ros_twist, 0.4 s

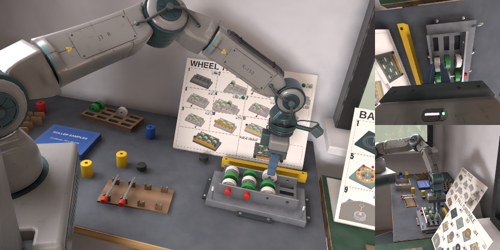R 185 -631 82, 1 -1 -100, -91 43 -1, 13. Base. Camera -526 -219 648, 85 -20 -50, -19 -98 7

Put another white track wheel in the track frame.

twist: {linear: {x: 0.000, y: -0.001, z: -0.015}, angular: {x: 0.00, y: 0.00, z: 0.00}}
gripper: {position: 0.006}
cmd_vel: {linear: {x: 0.000, y: 0.000}, angular: {z: 0.000}}
